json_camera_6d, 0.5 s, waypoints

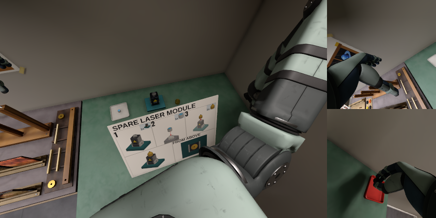R 428 71 604, 0 50 87, 100 2 -2, 8, tips 13 29 104, 20 51 105, 5 48 105, -8 36 47. L -413 -85 345, 0 50 87, 48 76 -44, 81, tips 13 10 103, 18 -89 104, 3 -89 105, -11 -90 102. Base. Head -29 60. Camera 684, 0 -49 -87
{"right": {"position": [0.428, 0.071, 0.604], "rotation": [0.025, -0.868, 0.496, 1.000, 0.021, -0.015], "gripper": 0.008, "thumb": [0.013, 0.029, 0.104], "index": [0.020, 0.051, 0.105], "middle": [0.005, 0.048, 0.105], "ring": [-0.008, 0.036, 0.047]}, "left": {"position": [-0.413, -0.085, 0.345], "rotation": [0.878, -0.415, 0.237, 0.478, 0.762, -0.436], "gripper": 0.081, "thumb": [0.013, 0.010, 0.103], "index": [0.018, -0.089, 0.104], "middle": [0.003, -0.089, 0.105], "ring": [-0.011, -0.090, 0.102]}, "base": [0.000, 0.000, 0.000], "head": [-0.498, 1.051]}

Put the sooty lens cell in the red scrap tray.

{"right": {"position": [0.451, 0.167, 0.617], "rotation": [0.173, -0.854, 0.490, 0.985, 0.149, -0.088], "gripper": 0.000, "thumb": [0.014, 0.041, 0.100], "index": [0.019, 0.043, 0.102], "middle": [0.005, 0.044, 0.103], "ring": [-0.008, 0.037, 0.047]}, "left": {"position": [-0.413, -0.085, 0.345], "rotation": [0.878, -0.416, 0.236, 0.478, 0.762, -0.436], "gripper": 0.081, "thumb": [0.013, 0.010, 0.103], "index": [0.018, -0.089, 0.104], "middle": [0.003, -0.089, 0.105], "ring": [-0.011, -0.090, 0.102]}, "base": [0.000, 0.000, 0.000], "head": [-0.498, 1.051]}
